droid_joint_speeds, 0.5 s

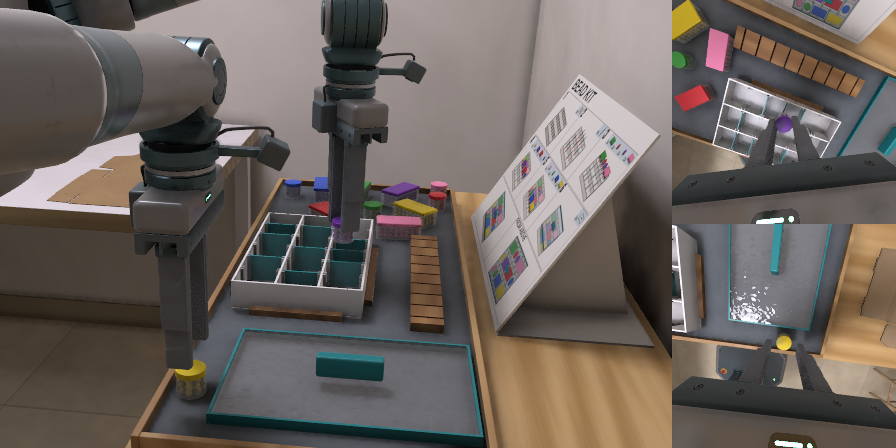R joints 99 45 -101 135 -89 82 -93, 431 -185 857, 0 0 -100, 5 -100 0, 45. L joints 111 30 -113 112 -77 73 -71, 543 122 887, -1 1 -100, 54 -84 -1, 29. Torso joints 603. Camera 658 -803 1228, -13 93 -35, 99 15 4

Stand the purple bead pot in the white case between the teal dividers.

[0.00, 0.00, 0.00, 0.00, 0.00, 0.00, 0.00, 0.64, -0.03, -0.04, 0.00, -0.04, -0.01, -0.01, 0.00, 1.00, 0.000]
